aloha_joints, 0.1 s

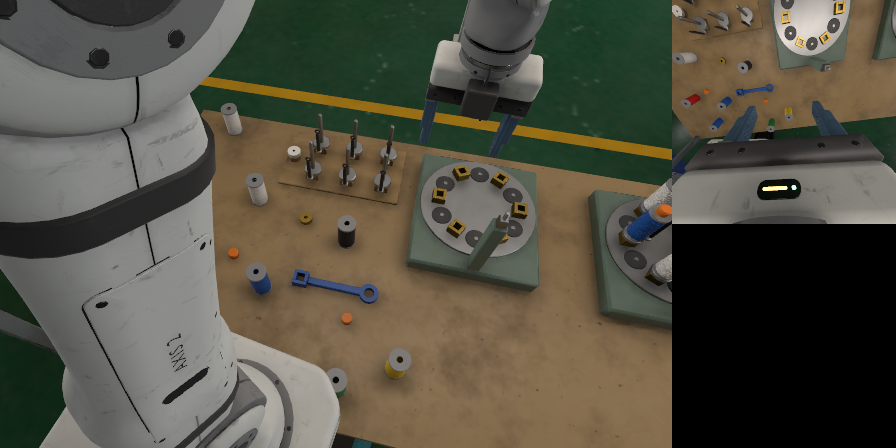R joints 22 9 109 -1 62 -27, 468 -169 1206, -1 -1 -100, 8 -100 1, 80. Torso joints 611. Base. Camera 71 -148 1605, 47 19 -86, 36 -93 -1
[0.387, 0.153, 1.909, -0.010, 1.084, -0.465, 0.72, 0.611, 0.000, 0.000, 0.000]

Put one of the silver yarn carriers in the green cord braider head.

[0.308, 0.269, 1.904, 0.001, 0.968, -0.417, 0.40, 0.611, 0.000, 0.000, 0.000]
